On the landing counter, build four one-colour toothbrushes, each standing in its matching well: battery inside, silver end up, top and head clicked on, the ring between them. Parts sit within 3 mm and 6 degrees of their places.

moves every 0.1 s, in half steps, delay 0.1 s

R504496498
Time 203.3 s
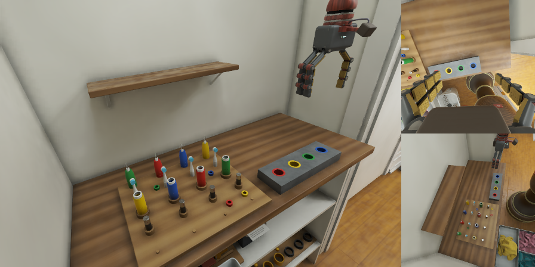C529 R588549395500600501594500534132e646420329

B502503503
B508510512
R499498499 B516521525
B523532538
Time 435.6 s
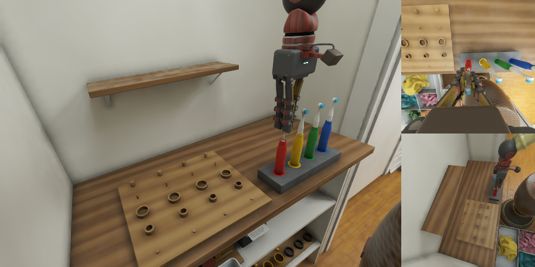C529 R551559365500600500587500550011e617437304

hold
hold
R502498499
R502502499
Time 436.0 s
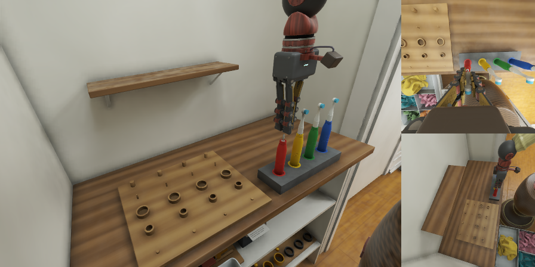C529 R551559365500600500587500550011e618437304

R502506499
R502510499
R502512499
R504512498
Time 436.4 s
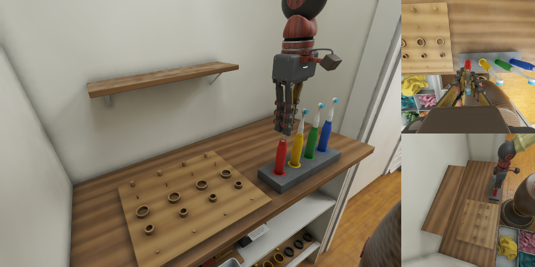C529 R551561365500600500587500550011e616438305

R504508500
hold
hold
hold
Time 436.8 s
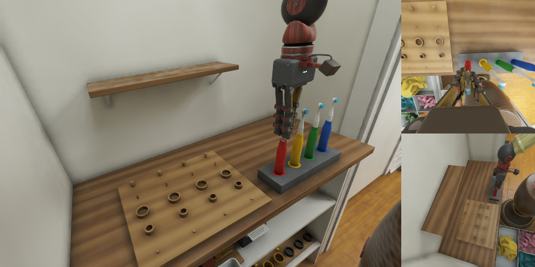C529 R551563365500600500587500550011e616438305

R502508499
R502518499
R504522498
R503520501
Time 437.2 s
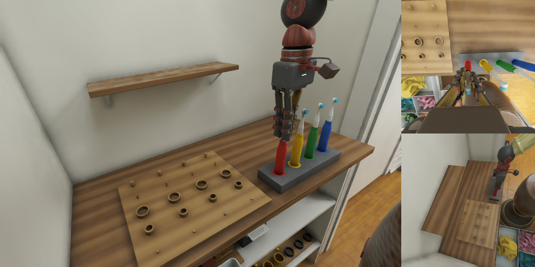C529 R551565365500600500587500550011e615438306

R504518500
R504518498
R505512497
R505510497
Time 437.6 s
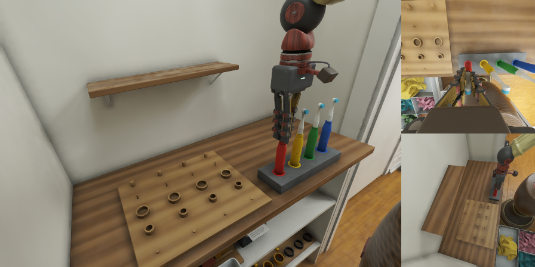C529 R550566365500600500587500550011e614439307

R505502497
R505492497
R504482498
R504474498
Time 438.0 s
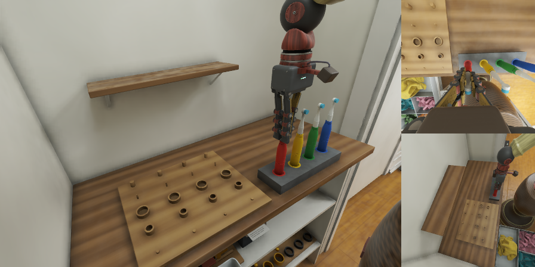C529 R551565365500600500587500550011e615438306

R504478498
hold
R503496501
hold
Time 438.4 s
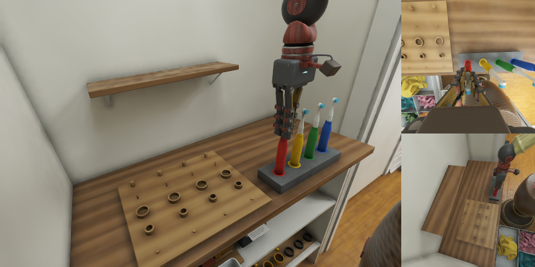C529 R551563365500600500587500550011e616438305

hold
hold
R504504498
R504512498
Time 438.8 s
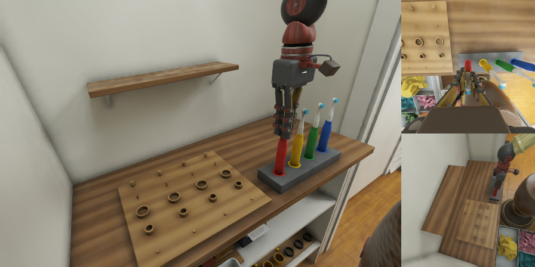C529 R551563365500600500587500550011e616438305

R502514499
R503510501
R503504501
hold
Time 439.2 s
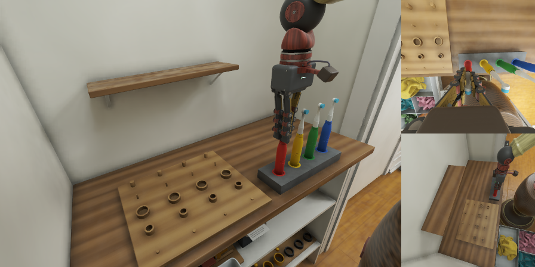C529 R551566365500600500587500550011e615439306

hold
R504498498500500500520
hold
hold
hold
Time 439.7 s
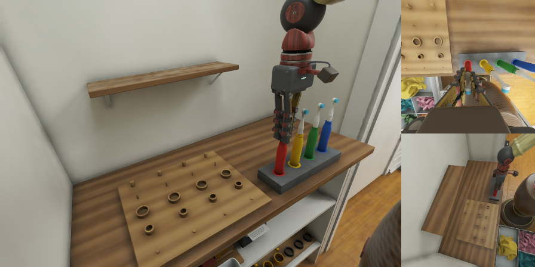C529 R551566365500600500587500550016e615439306

hold
hold
hold
hold
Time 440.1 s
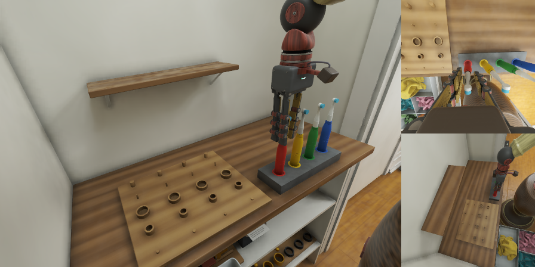C529 R551566365500600500587500550032e615439306

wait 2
R503468501
R503438501
R503410501
R508404494500500500540
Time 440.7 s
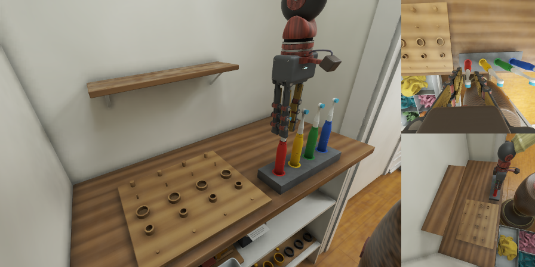C529 R551557365500600500587500550031e619437303

R521404483500500500540
R534414470500500500540
R541432466500500500540
R536452469500500500540
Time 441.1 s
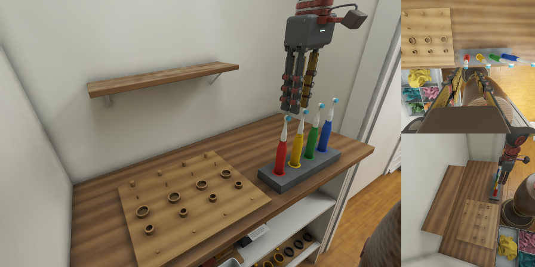C529 R556540360499600501587500550045e629435293

R521474483499500498540
R508490494497500499537
hold
hold
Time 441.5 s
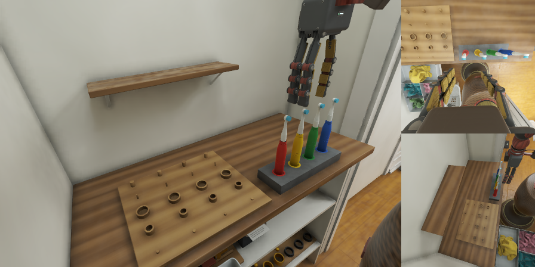C529 R558537358499600500587501550080e632435290

hold
hold
hold
R503498501
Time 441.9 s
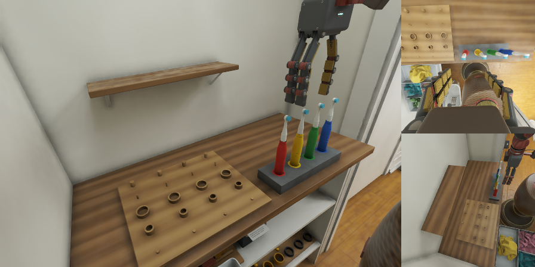C529 R559537357500600500587500550090e632435290

hold
hold
hold
hold
